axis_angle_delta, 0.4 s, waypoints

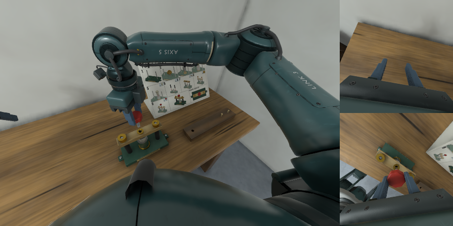R 382 52 217, 1 1 -100, 92 -38 1, 42. L 450 497 206, 55 19 -81, 34 -94 1, 50. Base. Head -11 46. Camera 108 -15 498, 68 -13 -72, -18 -98 0

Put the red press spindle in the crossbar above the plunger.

right position: 0.2 0.1 -2.4; rotation: -0.57 0.82 0.00 0.7; gripper: 3.2
left position: 0.0 0.0 0.0
base: 0.0 0.0 0.0
head: 0.1 0.0
